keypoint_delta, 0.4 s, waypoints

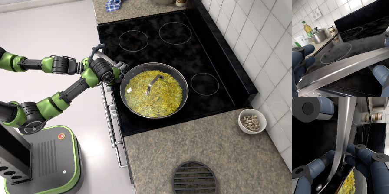R -102 951 786, 44 50 75, 29 -87 41, 12, tips 0 -15 146, 12 14 147, -12 14 147. L -189 918 855, 74 3 67, 57 50 -65, 87, tips 0 52 146, 12 -53 147, -12 -53 147. Camera 1901, 0 84 55, 100 -1 0

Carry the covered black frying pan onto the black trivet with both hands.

R501500500501490505494510495t500508500i500492500m500492500 L500500500503503497497498503t500504499i500499499m500499499
